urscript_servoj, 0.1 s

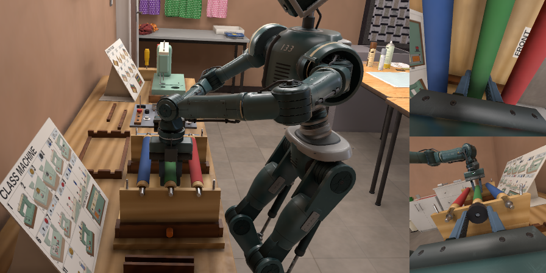R joints 41 44 -68 89 -16 39 -113, 466 -39 142, 17 99 0, 99 -17 0, 41. L joints 88 46 -100 86 -91 79 -60, 517 265 125, 0 0 -100, -99 17 0, 31. Torso joints 388. Base. Camera 700 1243 651, -25 -90 -37, -97 25 5
servoj([0.7111, 0.7593, -1.1904, 1.5571, -0.2823, 0.6880, -1.9708]) # right
rq_move(160) # right
servoj([1.5365, 0.8033, -1.7396, 1.4988, -1.5797, 1.3783, -1.0398]) # left
rq_move(183) # left
set_torso([0.388])
set_base([0.000, 0.000, 0.0000])

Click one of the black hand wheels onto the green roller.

servoj([0.7192, 0.7409, -1.1962, 1.5539, -0.2895, 0.6737, -1.9636]) # right
rq_move(183) # right
servoj([1.5357, 0.7946, -1.7389, 1.5042, -1.5807, 1.3779, -1.0239]) # left
rq_move(255) # left
set_base([0.000, 0.000, -0.0001])
